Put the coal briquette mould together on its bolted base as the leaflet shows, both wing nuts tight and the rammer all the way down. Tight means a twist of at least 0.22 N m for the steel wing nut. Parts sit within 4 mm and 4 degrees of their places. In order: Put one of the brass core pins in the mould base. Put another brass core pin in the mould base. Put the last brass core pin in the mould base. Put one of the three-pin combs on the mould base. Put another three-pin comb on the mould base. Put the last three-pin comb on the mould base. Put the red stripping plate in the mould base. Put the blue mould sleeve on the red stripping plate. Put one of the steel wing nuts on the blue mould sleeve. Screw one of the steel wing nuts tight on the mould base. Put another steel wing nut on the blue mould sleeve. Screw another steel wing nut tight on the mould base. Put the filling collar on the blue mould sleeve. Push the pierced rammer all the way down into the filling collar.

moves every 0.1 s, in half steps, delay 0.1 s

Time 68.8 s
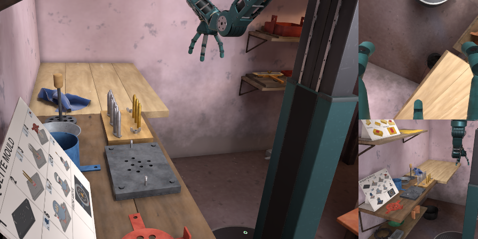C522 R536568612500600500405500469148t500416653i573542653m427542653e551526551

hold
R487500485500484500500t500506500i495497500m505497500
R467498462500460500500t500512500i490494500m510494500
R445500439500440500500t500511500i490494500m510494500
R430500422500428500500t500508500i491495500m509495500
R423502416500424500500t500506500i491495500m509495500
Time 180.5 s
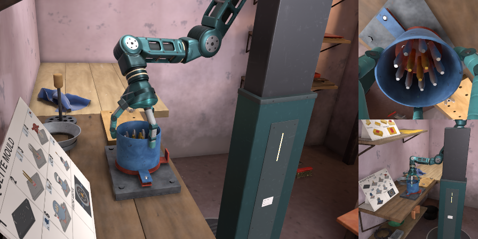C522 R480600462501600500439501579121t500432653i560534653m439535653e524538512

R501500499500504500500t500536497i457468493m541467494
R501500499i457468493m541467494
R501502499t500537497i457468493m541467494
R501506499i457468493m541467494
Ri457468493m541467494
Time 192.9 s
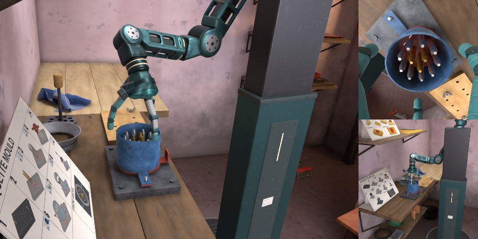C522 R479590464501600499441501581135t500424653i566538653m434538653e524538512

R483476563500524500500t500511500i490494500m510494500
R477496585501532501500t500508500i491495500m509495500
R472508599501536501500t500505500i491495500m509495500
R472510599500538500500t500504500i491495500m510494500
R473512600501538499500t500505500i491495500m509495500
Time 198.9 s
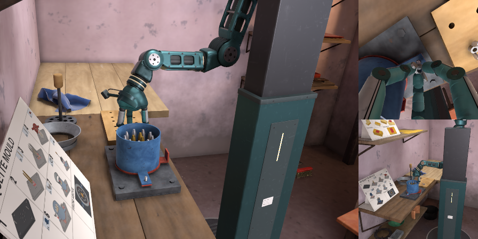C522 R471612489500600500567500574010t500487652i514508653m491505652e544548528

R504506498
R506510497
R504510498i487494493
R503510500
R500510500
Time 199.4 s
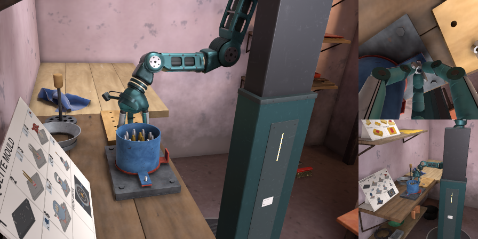C522 R472615489500600500567500574010t500487652i514508653m491505652e544548528

R500510500
R500508500i487494493m507496497
R501510499i487494493
R501510499i487494493
R500506500i487494493
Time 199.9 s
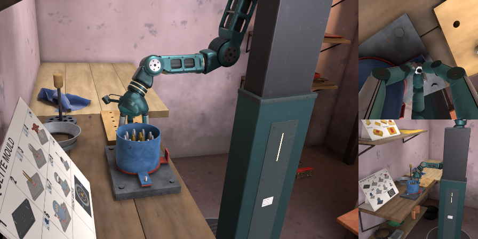C522 R472617488500600500567500574010t500487652i514508652m491505652e544548527

Ri488495494m506497497
Ri487494493m507496496
Rt500507497i490496495m504498497
Ri490496495
Rt500504499i495498498m502499499
Rt500501500i499500500m500500501
R499500501t500499500i501500500
R494500503t500498500i501501500m499501500
R490500502t500498499i501501499m498501499
R486498503t500497499i502501499m497501499
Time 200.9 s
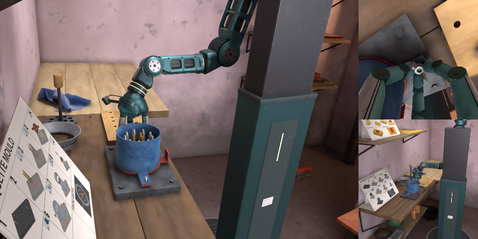C522 R472617489500600500567500574014t500485653i516509653m489506653e543547527

R483498504t500491500i507504500m490506500
R485498505t500484500i511507501m484509500
R485498505t500478499i515508500m480512498
R487498505t500482499i516509500m482510499
R489498503t500486500i516509500m486508500
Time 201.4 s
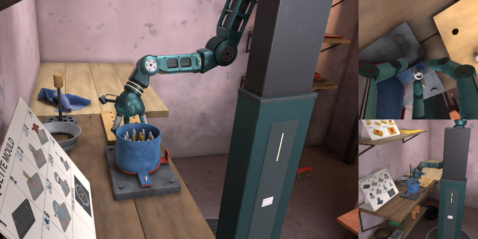C522 R468617489500600500567500574053t500464652i529517652m470517652e540547527

R490498502t500487501i516509500m488507501
R489500500t500487501i513508500m489506501
R490500502i507504500
R489500503t500496500
R489500503
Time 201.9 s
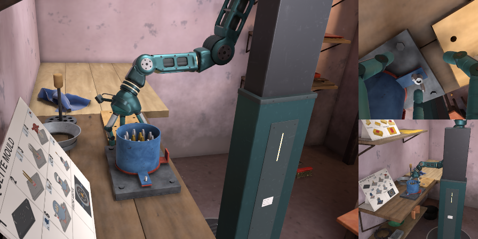C522 R465617490500600500567500574093t500445653i548528653m453527653e538546526

R489498503
R490498502
R486500492
R476500476
R464500475
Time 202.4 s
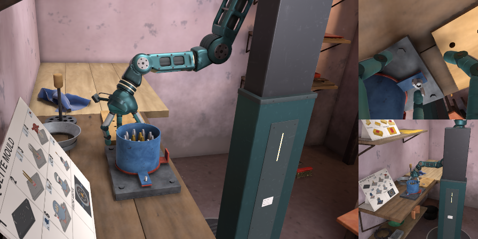C522 R462617488500600500567500574094t500445653i548528653m452527653e533544524

R453500492
R457500517
R471500538
R496500548
R521498549500500500500
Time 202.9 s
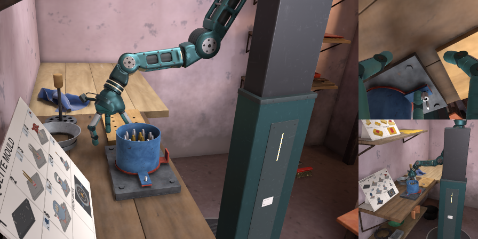C522 R453617493500600500567500574095t500445653i548528653m451529653e526541525

R540500534m502499500
R553504510
R550506484
R534504460m496502500
R505500450m496502500
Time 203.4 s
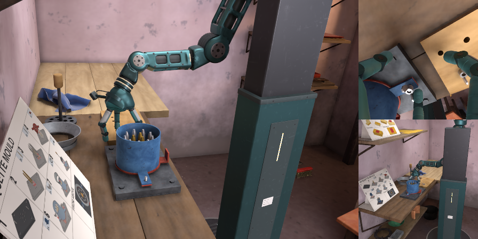C522 R463617493500600500567500574092t500445653i548528653m455526653e536545527

R478500453m496502500
R458500472
R449500499
R457500526
R475498545m504498500
